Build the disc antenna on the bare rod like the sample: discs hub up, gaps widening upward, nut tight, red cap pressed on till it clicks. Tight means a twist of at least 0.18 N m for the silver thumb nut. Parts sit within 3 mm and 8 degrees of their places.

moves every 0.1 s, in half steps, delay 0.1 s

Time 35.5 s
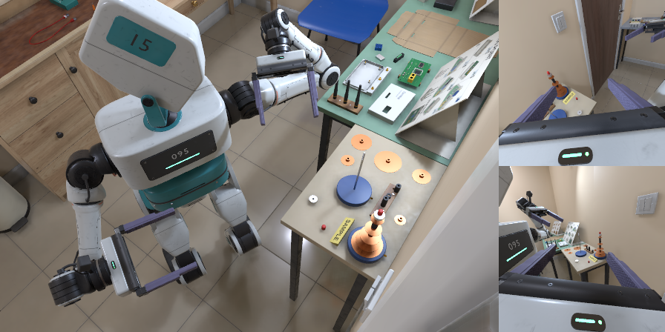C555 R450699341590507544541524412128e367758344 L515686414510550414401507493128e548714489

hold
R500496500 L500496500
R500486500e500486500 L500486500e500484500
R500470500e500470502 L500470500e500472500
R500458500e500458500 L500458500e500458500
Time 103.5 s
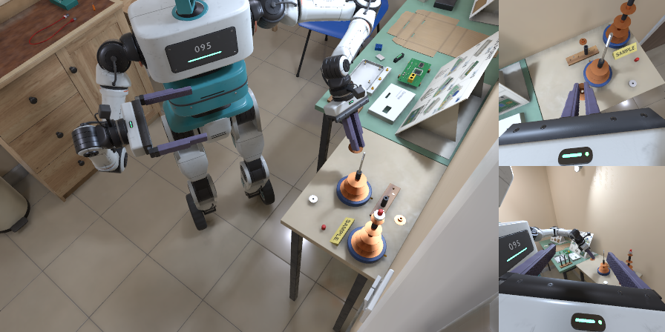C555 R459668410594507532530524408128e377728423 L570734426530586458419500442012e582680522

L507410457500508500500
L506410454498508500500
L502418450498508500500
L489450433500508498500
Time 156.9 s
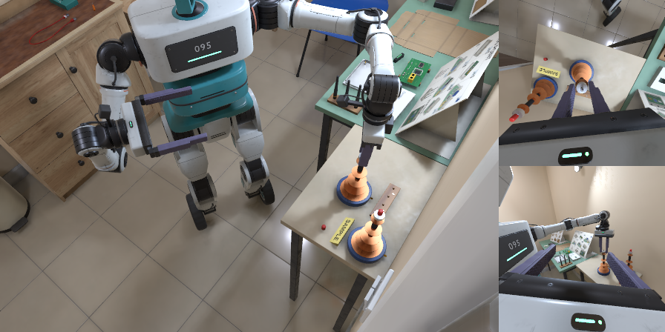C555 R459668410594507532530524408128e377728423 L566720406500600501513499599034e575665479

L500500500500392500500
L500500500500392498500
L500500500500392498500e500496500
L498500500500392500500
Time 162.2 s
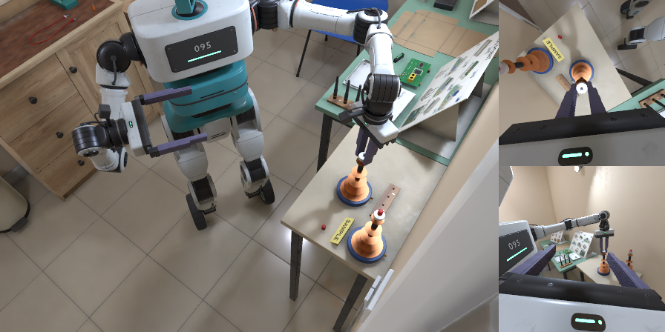C555 R459668410594507532530524408128e377728423 L567720406500600500467500594025e575666479

L500506500502604502500
L500506500502598500500e500498502
L500506500502562500500
hold
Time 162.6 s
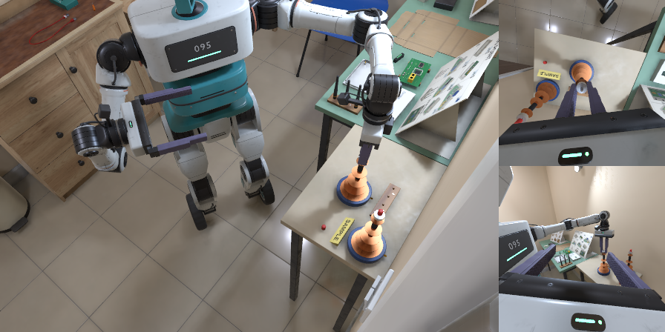C555 R459668410594507532530524408128e377728423 L566720406500600500540500592025e575665479

L500506500500506500500
hold
hold
L500506500502502500519
hold
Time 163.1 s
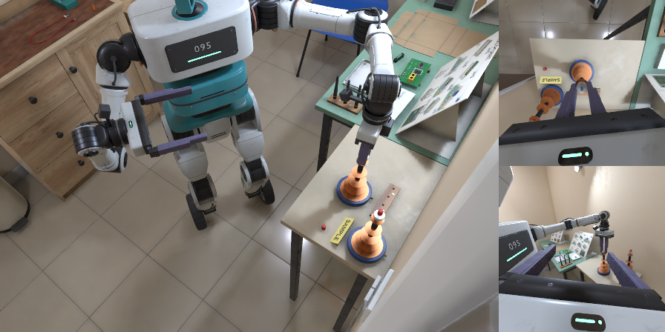C555 R459668410594507532530524408128e377728423 L566720406500600500548500588025e575665479

hold
L500506500500502500500
hold
hold
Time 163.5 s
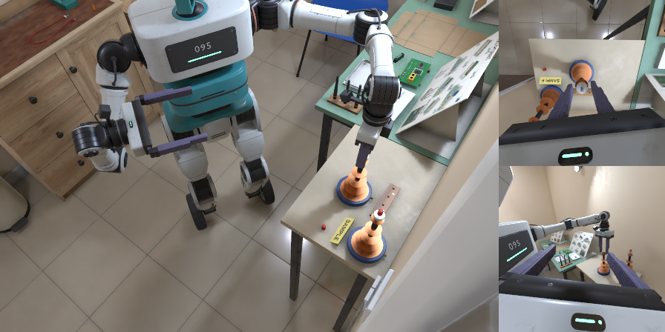C555 R459669410594507532530524408128e377728423 L567721406500600501549499587044e575666479

hold
hold
L500500500500454500500
L500500500500408498500
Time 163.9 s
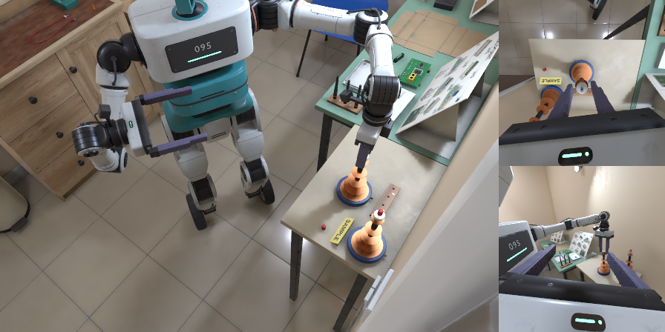C555 R459668410594507532530524408128e377728423 L566721406500600500545500589044e575666479

L500500500500392498500
L498500500500390500500
L500500500500390500500
L500494500500398500500e500492500
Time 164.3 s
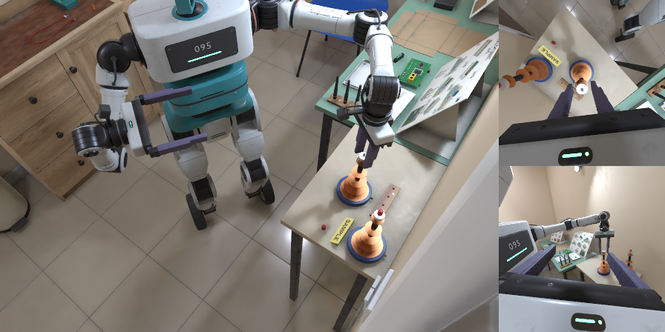C555 R459668410594507532530524408128e377728423 L566721406500600501466499594044e575666479

L500462500500436500500
L496432497498476500487
L482444487496488501500
L468478472492482501500
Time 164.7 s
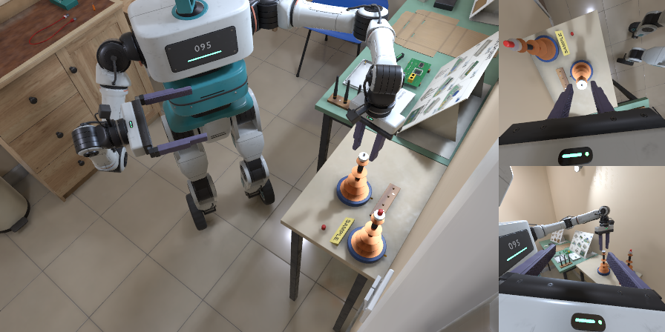C555 R459668410594507532530524408128e377728423 L566711405500600499432500573044e575662478

L456518458488474500500
L449546453484468501500
L455554456481466503500
L466550464481466503500
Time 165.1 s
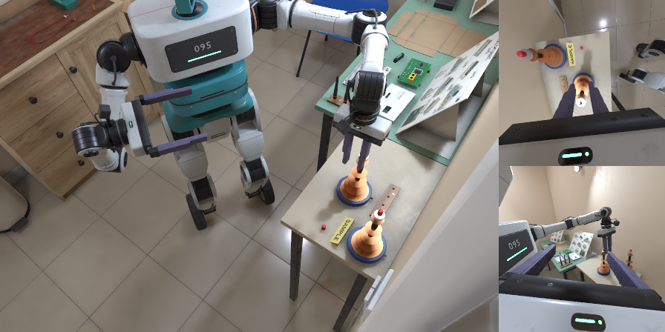C555 R459668410594507532530524408128e377728423 L556716397500599490418506557031e573663475

L475544469483468503500
L480540472484468501500
L484540475482466501500
L484540477481466503500
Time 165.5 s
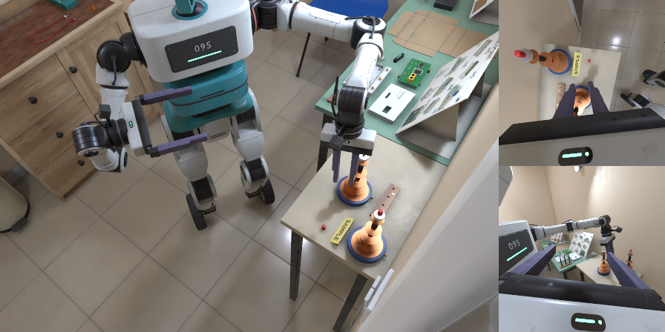C555 R459668410594507532530524408128e377728423 L550726390503597478407511534031e573669475

L486540477481466503500
L486540477482466501500
L486540477484466501500
L486540475483466503500
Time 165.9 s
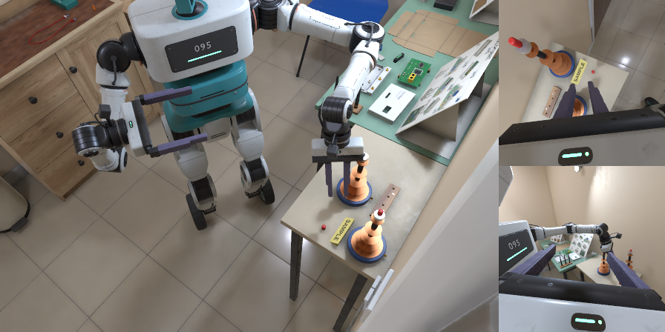C555 R459668410594507532530524408128e377728423 L547735385509594466401512507031e574674476

L486542477481466503500e492518488
L488540478482466501500e490518486
L488538478484466501500e486530485
L486540477484466501500e483534483
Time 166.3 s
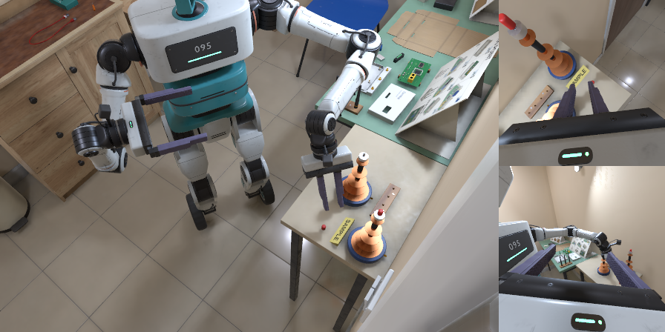C555 R459668410594507532530524408128e377728423 L544744380517589457402509480031e572678473

L488540478482466501500e479530478
L487540480482466501500e477532478
L487540480482466501500
L489538482484470501500
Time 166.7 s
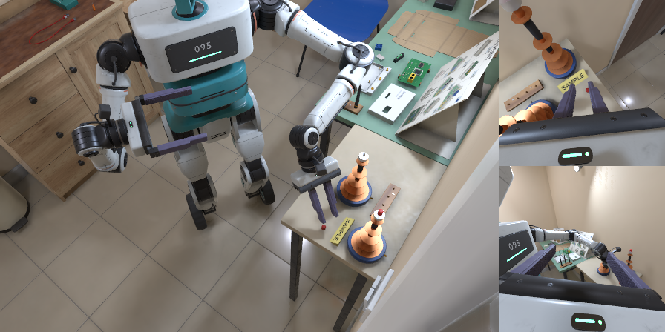C555 R459668410594507532530524408128e377728423 L541753374529582451412503452031e565688467

L494522489489482502500
hold
L500500500500498500500
hold
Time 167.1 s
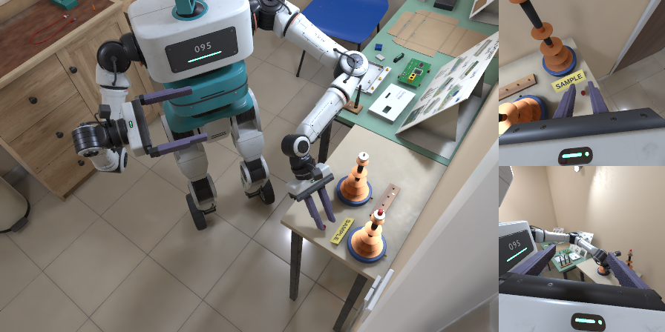C555 R459668410594507532530524408128e377728423 L540756373532581450417499445031e563691466

hold
L500522500
L500542500500502498500
L500540500
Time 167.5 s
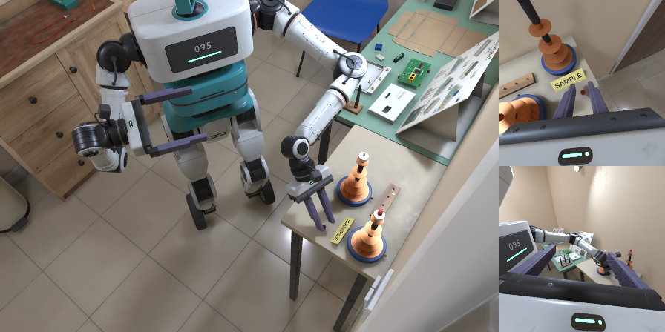C555 R459668410594507532530524408128e377728423 L540760373533581451417500445031e563691465

L500524498
L500512500
hold
hold
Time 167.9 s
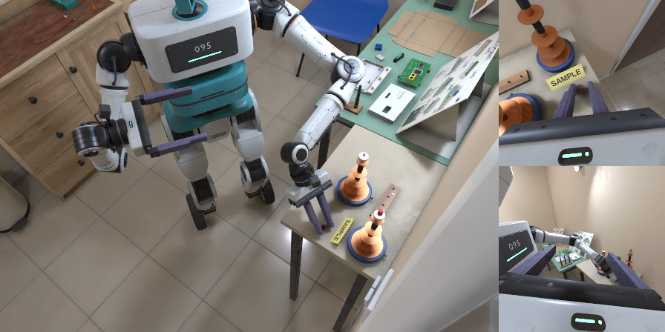C555 R459668410594507532530524408128e377728423 L540764373533580451416500445031e561694465

L500500500500500500469
hold
hold
hold
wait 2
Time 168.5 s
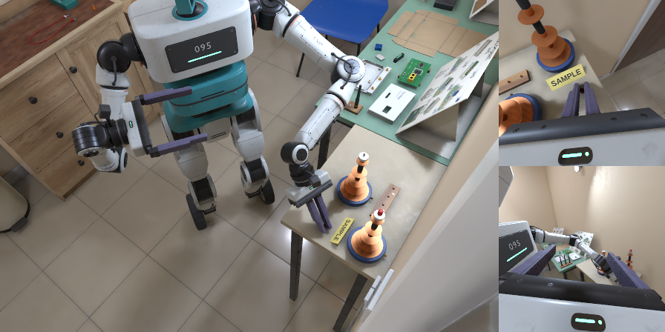C555 R459668410594507532530524408128e377728423 L540764373533580451416500445012e561694465

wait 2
L500468500
L502436502
L510420510
L523418518
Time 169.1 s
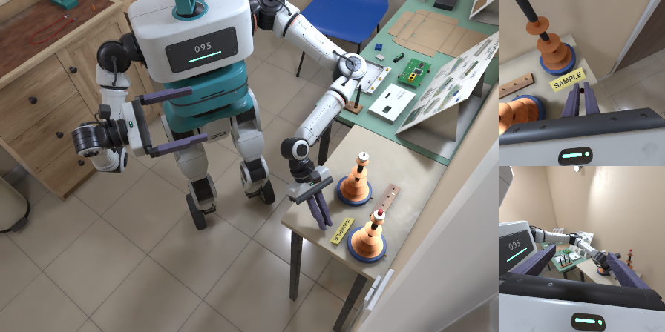C555 R459668410594507532530524408128e377728423 L540758373533580450416500445011e563692466

L536416526500502500500
L543416534e541452544
L547414536500504502500
L547414536502504500500
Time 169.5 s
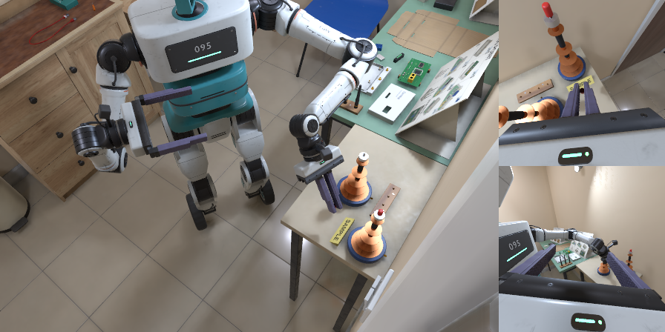C555 R459668410594507532530524408128e377728423 L547739378532580449416500446011e570683473

L549414537502502500500
L546416538502502500500
L547420547
L546428554500504500500
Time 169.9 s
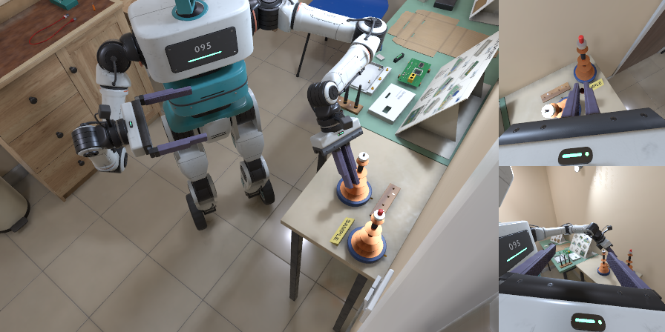C555 R459668410594507532530524408128e377728423 L557720387530581449414500448011e577674484

L543446570
L537464579500502500500
L522488552
L507510517
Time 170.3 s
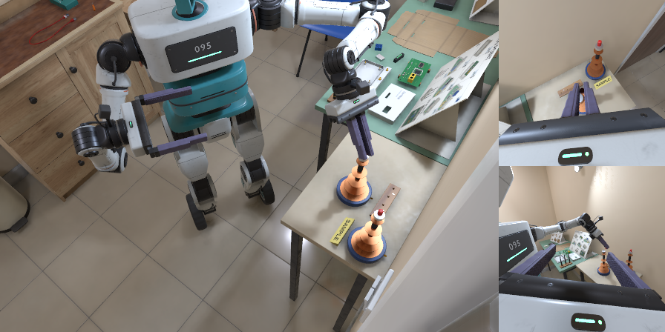C555 R459668410594507532530524408128e377728423 L567708401529580448413500450011e582670501

L500514500502500500500
L500506498
hold
hold
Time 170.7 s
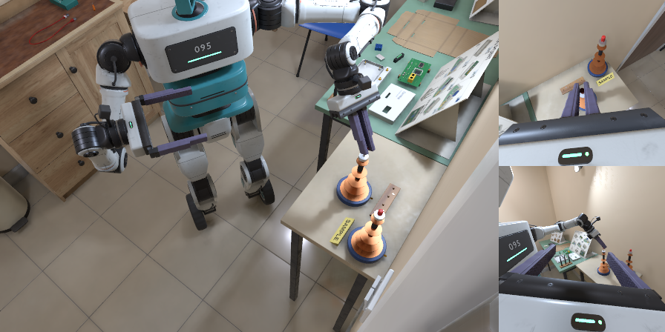C555 R459668410594507532530524408128e377728423 L568709404529581448413500451011e583670504

L500506498
L502510500
L502514500
L500514500
